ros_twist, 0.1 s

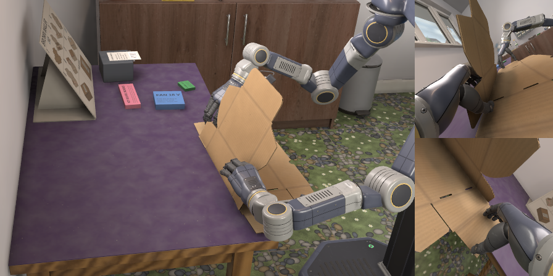R 535 -240 17, 2 -1 -100, 89 46 1, 84, tips 15 -1 125, 21 97 126, 4 99 126, -13 98 122, -28 97 106. L 584 122 38, 7 -72 -69, -18 67 -72, 56, tips 16 -14 124, 20 -85 126, 4 -84 125, -12 -85 122, -27 -87 109. Base. Camera 968 1250 876, -21 -83 -51, -98 21 7

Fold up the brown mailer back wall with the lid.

right_twist: {linear: {x: 0.000, y: 0.000, z: 0.000}, angular: {x: 0.00, y: 0.00, z: 0.00}}
right_gripper: {position: 0.083}
right_thumb: {thumb_x: 0.000, thumb_y: 0.000, thumb_z: 0.000}
right_index: {index_x: 0.000, index_y: 0.000, index_z: 0.000}
right_middle: {middle_x: 0.000, middle_y: 0.000, middle_z: 0.000}
right_ring: {ring_x: 0.000, ring_y: 0.000, ring_z: 0.000}
right_little: {little_x: 0.000, little_y: 0.000, little_z: 0.000}
left_twist: {linear: {x: -0.023, y: 0.004, z: -0.007}, angular: {x: 0.03, y: -0.60, z: -0.42}}
left_gripper: {position: 0.054}
left_thumb: {thumb_x: 0.037, thumb_y: -0.109, thumb_z: 0.008}
left_index: {index_x: 0.000, index_y: 0.030, index_z: 0.000}
left_middle: {middle_x: 0.000, middle_y: 0.025, middle_z: 0.000}
left_ring: {ring_x: 0.000, ring_y: 0.000, ring_z: 0.000}
left_little: {little_x: 0.000, little_y: 0.000, little_z: 0.000}
cmd_vel: {linear: {x: 0.000, y: 0.000}, angular: {z: 0.00}}
